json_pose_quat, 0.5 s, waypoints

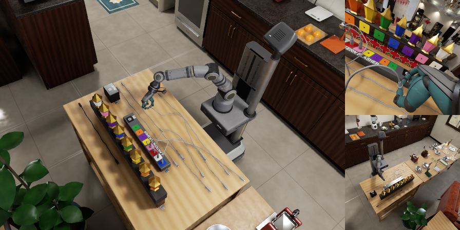R 579 -164 101, 4 30 -95, 99 -15 0, 3, tips 15 27 90, 16 48 92, 5 38 53. Base. Camera 1118 746 1444, -38 -47 -80, -82 57 5
{"arm": {"position": [0.579, -0.164, 0.101], "rotation": [0.100, -0.749, -0.645, -0.115], "gripper": 0.003, "thumb": [0.015, 0.027, 0.090], "index": [0.016, 0.048, 0.092], "middle": [0.005, 0.038, 0.053]}, "base": [0.000, 0.000, 0.000]}

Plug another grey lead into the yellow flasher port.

{"arm": {"position": [0.671, -0.021, 0.100], "rotation": [0.244, -0.718, -0.574, -0.309], "gripper": 0.000, "thumb": [0.016, 0.037, 0.086], "index": [0.016, 0.039, 0.087]}}
